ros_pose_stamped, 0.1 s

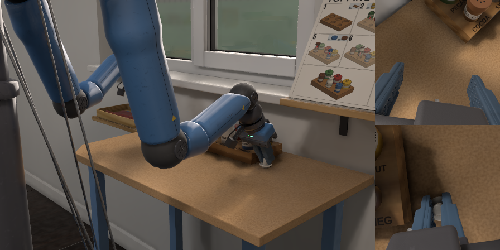R 598 -156 31, 50 0 -87, 0 -100 0, 14. L 580 279 121, 36 -50 -79, -82 -58 0, 88. Base. Camera -406 -889 447, 66 70 -25, 73 -69 -1
right_pose: {position: {x: 0.5979, y: -0.1556, z: 0.0315}, orientation: {x: -0.966, y: -0.001, z: -0.259, w: 0.000}}
right_gripper: {position: 0.0140}
left_pose: {position: {x: 0.5802, y: 0.2788, z: 0.1213}, orientation: {x: 0.839, y: -0.435, z: 0.290, w: 0.148}}
left_gripper: {position: 0.0883}
base: {forward: 0.0000, left: 0.0000, turn_left: 0.000}

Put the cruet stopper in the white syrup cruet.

right_pose: {position: {x: 0.5942, y: -0.1545, z: 0.0582}, orientation: {x: -0.965, y: -0.001, z: -0.260, w: 0.000}}
right_gripper: {position: 0.0005}
left_pose: {position: {x: 0.5803, y: 0.2789, z: 0.1215}, orientation: {x: 0.839, y: -0.435, z: 0.290, w: 0.148}}
